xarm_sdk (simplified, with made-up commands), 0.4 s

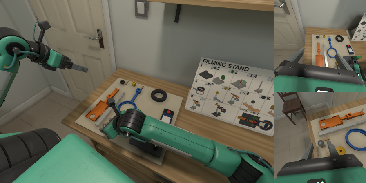R 319 350 89, 0 71 -70, 100 0 0, 50. L 375 536 309, 74 -5 -67, -6 -100 1, 110. Base. Head 34 42. Camera 122 50 599, 61 41 -68, 56 -83 0
right.set_servo_cartesian([319.0, 349.7, 88.8, 179.9, -45.4, 90.2])
right.set_gripper_position(383)
left.set_servo_cartesian([375.4, 535.8, 308.8, 179.0, -47.9, -2.7])
left.set_gripper_position(850)
base.move(0.0, 0.0, 0.0)
head.move(34.3, 42.4)

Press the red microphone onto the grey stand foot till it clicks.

right.set_servo_cartesian([319.7, 365.4, 65.6, 179.4, -45.6, 90.5])
left.set_servo_cartesian([375.4, 535.9, 308.8, 179.1, -47.8, -2.7])
base.move(0.1, -0.1, 0.0)
